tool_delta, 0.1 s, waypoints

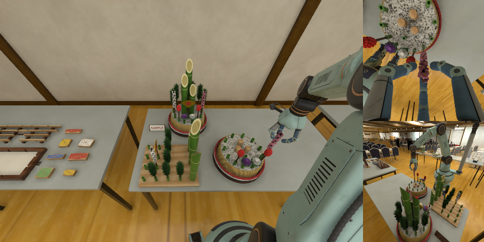R 451 510 376, 3 100 -4, 100 -3 -1, 33, tips 0 -25 146, 21 12 147, -21 12 147. Base. Camera 817, 0 73 68, 100 0 0

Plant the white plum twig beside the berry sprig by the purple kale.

R500500501499499500512t500495500i506503500m495503500 B500500500
